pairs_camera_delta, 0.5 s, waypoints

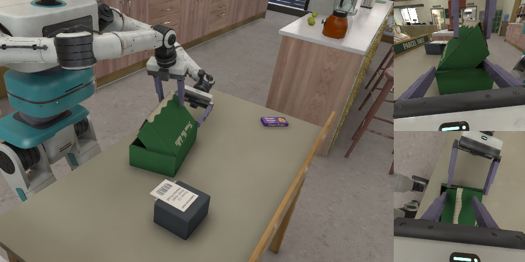R -91 -110 1189, 4 68 73, 96 18 -22, 66. L -54 -54 1254, -37 60 -71, -92 -36 17, 128. Base. Camera 1543, 10 -84 -54

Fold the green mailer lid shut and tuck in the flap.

R: position x=+2 y=+2 z=-1 rotation rx=-0.3 ry=+0.3 rz=-0.4 grip=-1 | L: position x=+2 y=-3 z=+5 rotation rx=-0.6 ry=+4.6 rz=+2.9 | base forward=+0 left=+0 turn_left=+0.0
